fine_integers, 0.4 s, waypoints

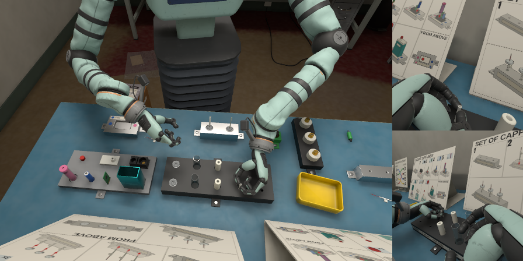R 450 -99 108, -8 83 -56, 100 10 0, 18, tips 13 18 91, 14 61 91, 5 37 63. L 600 39 41, 32 -77 -55, -92 -38 0, 0, tips 15 -30 90, 16 -46 91, 5 -36 61. Camera 818 -95 618, -59 7 -81, 12 99 -1
44991,-9878,10822,-15369,-16999,-8221,1836,1344,1782,9054,1388,6105,9105,526,3651,6265,59991,3894,4129,19828,-13217,10627,0,1481,-3036,9020,1579,-4610,9132,512,-3642,6059

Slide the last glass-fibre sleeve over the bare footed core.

44980,-9891,10826,-15368,-16999,-8222,1840,1354,1827,9112,1389,6122,9111,525,3577,6248,59908,3907,5383,19826,-13214,10628,0,1475,-3052,9015,1579,-4527,9127,512,-3642,5958
